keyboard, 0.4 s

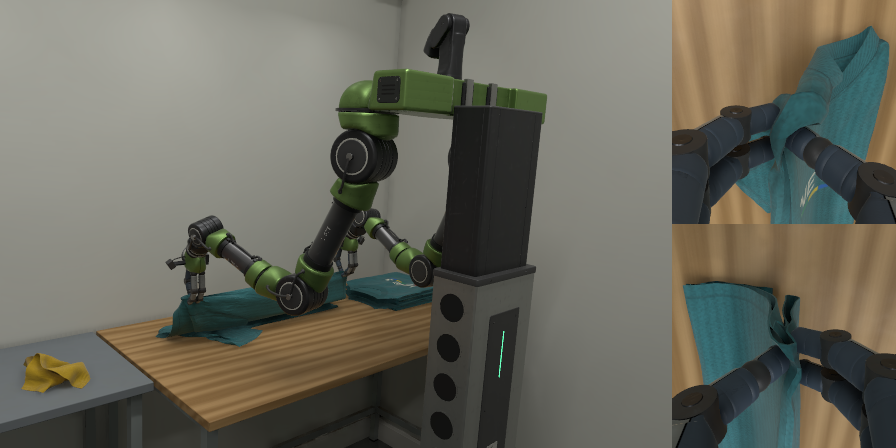R 53 499 2005, -8 99 7, 75 11 -65, 0, tips 0 -4 145, 12 12 146, -12 12 146. L -396 499 1593, -6 99 9, -57 -11 81, 0, tips 0 7 145, 12 -10 147, -12 -10 146. Base. Camera 1449, 1 16 99, 100 -5 0

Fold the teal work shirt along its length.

L> d1 s1 x1
